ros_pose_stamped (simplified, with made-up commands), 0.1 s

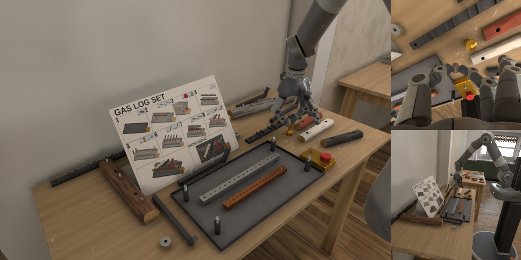R 517 -201 108, 1 -1 -100, -60 -80 0, 13, tips 0 -20 175, 30 102 174, 0 16 177, -30 98 175. Base. Camera 114 653 644, 62 -57 -54, -70 -71 -6
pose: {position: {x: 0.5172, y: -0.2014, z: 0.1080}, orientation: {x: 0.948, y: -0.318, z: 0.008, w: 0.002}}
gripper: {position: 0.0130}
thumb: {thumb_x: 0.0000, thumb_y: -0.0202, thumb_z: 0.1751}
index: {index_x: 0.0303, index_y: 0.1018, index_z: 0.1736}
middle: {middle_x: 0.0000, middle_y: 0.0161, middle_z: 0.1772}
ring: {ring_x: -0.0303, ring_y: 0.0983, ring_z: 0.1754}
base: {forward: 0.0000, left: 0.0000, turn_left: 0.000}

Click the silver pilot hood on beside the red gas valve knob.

pose: {position: {x: 0.4589, y: -0.1831, z: 0.0979}, orientation: {x: 0.952, y: -0.306, z: 0.002, w: 0.001}}
gripper: {position: 0.0000}
thumb: {thumb_x: 0.0000, thumb_y: -0.0135, thumb_z: 0.1727}
index: {index_x: 0.0303, index_y: 0.1011, index_z: 0.1740}
middle: {middle_x: 0.0000, middle_y: 0.0063, middle_z: 0.1732}
ring: {ring_x: -0.0303, ring_y: 0.0977, ring_z: 0.1757}
base: {forward: 0.0001, left: 0.0000, turn_left: 0.000}
